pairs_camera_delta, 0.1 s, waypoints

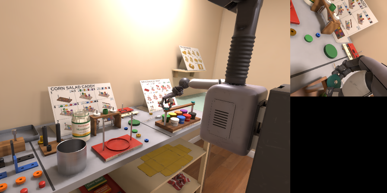R 142 76 1090, -6 97 23, -92 -14 36, 22, tips 12 22 104, 21 57 105, 5 57 105, -8 36 47. Base. Camera 1317, 6 -97 -23

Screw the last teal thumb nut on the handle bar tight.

position x=-1 y=-1 z=+1 rotation rx=-1.2 ry=+21.0 rz=+5.4 grip=-15 thumb thumb_x=+3 thumb_y=+17 thumb_z=-5 index index_x=-2 index_y=-10 index_z=-3 middle middle_x=+0 middle_y=-8 middle_z=-3 ring ring_x=+0 ring_y=-1 ring_z=+1 | base forward=+0 left=+0 turn_left=+0.0
